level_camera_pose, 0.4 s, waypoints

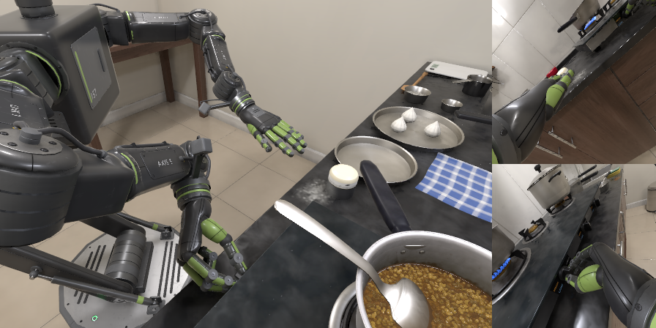R -9 414 254, 77 44 -46, -55 10 -83, 3, tips 18 37 124, 23 57 125, 6 53 123, -10 43 56, -22 42 50. L 69 451 622, 32 91 -27, -60 42 68, 28, tips 55 -104 75, 27 -141 101, 5 -153 102, -17 -145 97, -39 -121 88. Camera 458, 1 61 79, 100 -1 0
R498603314577544454445510417003t500500500i500500500m500500500r500500500l500500500 L517613406532591473440542568028t500500500i500500500m500500500r500500500l500500500

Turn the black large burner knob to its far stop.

R497602314579543456444518419006t500498500i501502500m501502500l501499501 L517613405532591473440542568028i500497496r500501500l499497497
